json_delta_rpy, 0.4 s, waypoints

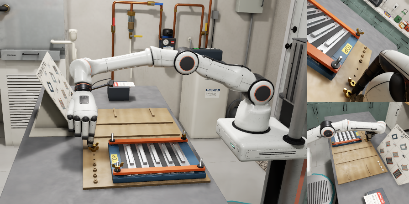R 783 124 31, 0 7 -100, -1 100 7, 0, tips 21 57 177, 23 77 178, 9 61 100, -14 57 89, -30 57 80. Base. Camera 796 1361 645, -19 -92 -34, -98 18 5

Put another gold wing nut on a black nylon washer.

{"arm": {"position": {"x": -5.5, "y": 2.5, "z": 19.7}, "rotation": {"roll": 0.1, "pitch": 0.0, "yaw": 0.0}, "thumb": {"thumb_x": 1.0, "thumb_y": 12.4, "thumb_z": -3.7}, "index": {"index_x": 1.9, "index_y": -11.9, "index_z": -4.1}, "middle": {"middle_x": 0.0, "middle_y": 0.1, "middle_z": -7.3}, "ring": {"ring_x": 0.1, "ring_y": 1.0, "ring_z": -6.7}, "little": {"little_x": 0.2, "little_y": 0.7, "little_z": -5.2}}, "base": {"forward": -0.1, "left": 0.0, "turn_left": 0.0}}
